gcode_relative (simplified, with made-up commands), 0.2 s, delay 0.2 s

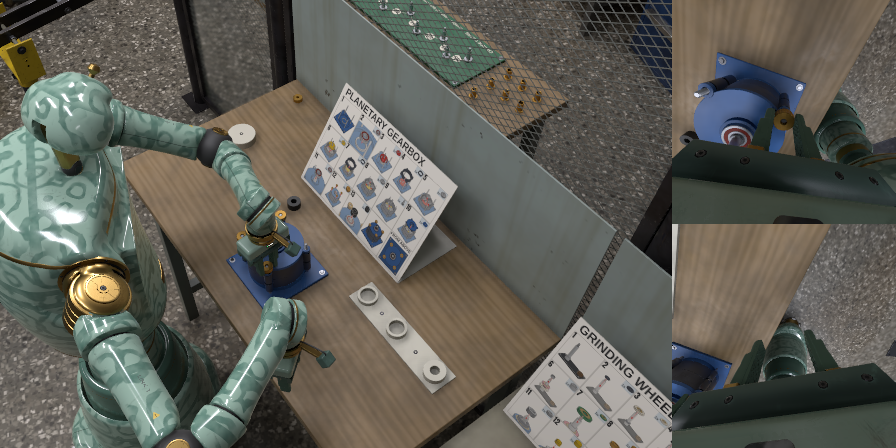R 369 -342 173, 1 1 -100, -50 -87 -1, 55. L 384 -48 126, 0 0 -100, -90 -43 0, 27. Base. Camera 281 -987 1511, 16 58 -80, 96 -28 0

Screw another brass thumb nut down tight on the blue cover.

T2 G91 G1 X-0.3 Y-0.1 Z-0.1 A-0.2 B0.1 C-18.1 S13.9
